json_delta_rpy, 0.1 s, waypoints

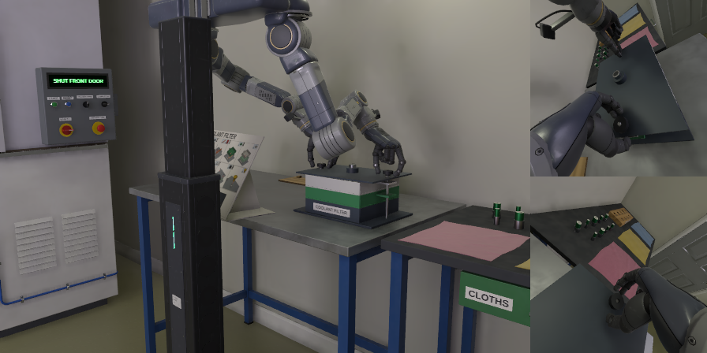R 403 -321 1022, -1 0 -100, 16 -99 0, 45, tips 15 17 124, 24 77 126, 6 77 126, -10 41 66, -22 39 59. L 399 -52 1016, -1 0 -100, -36 93 0, 46, tips 15 -16 124, 24 -78 125, 6 -77 125, -10 -40 66, -22 -39 59. Base. Camera -881 -1180 1270, 66 73 -17, 74 -67 -1

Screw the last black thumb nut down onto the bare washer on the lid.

{"right": {"position": {"x": -0.2, "y": -1.0, "z": -0.9}, "rotation": {"roll": 0.0, "pitch": -0.2, "yaw": 3.5}, "grip": 0.48, "thumb": {"thumb_x": -0.4, "thumb_y": 1.1, "thumb_z": 0.0}, "index": {"index_x": 0.0, "index_y": 0.5, "index_z": 0.0}, "middle": {"middle_x": 0.0, "middle_y": 0.1, "middle_z": 0.0}, "little": {"little_x": 0.1, "little_y": 0.1, "little_z": -0.2}}, "left": {"position": {"x": -0.7, "y": -0.7, "z": -0.3}, "grip": 0.49, "thumb": {"thumb_x": 0.1, "thumb_y": 0.2, "thumb_z": 0.0}, "index": {"index_x": -0.3, "index_y": -0.1, "index_z": 0.2}, "middle": {"middle_x": 0.0, "middle_y": -0.5, "middle_z": 0.0}, "ring": {"ring_x": 0.0, "ring_y": 0.1, "ring_z": -0.1}, "little": {"little_x": 0.2, "little_y": -0.1, "little_z": 0.0}}, "base": {"forward": -0.3, "left": 0.0, "turn_left": 0.0}}
